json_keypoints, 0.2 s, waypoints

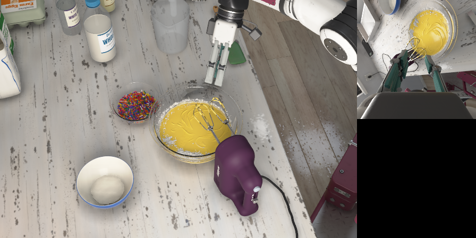R 231 -584 238, 51 10 -85, -82 -24 -52, 41. Camera 1007 -145 1293, -47 -34 -81, -56 83 -3
{"arm": {"points": [169.0, -595.9, 340.5, 255.9, -576.5, 254.3, 205.6, -591.2, 222.2]}}

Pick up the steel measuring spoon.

{"arm": {"points": [149.4, -622.0, 328.7, 226.7, -603.1, 234.3, 178.8, -624.8, 208.8]}}
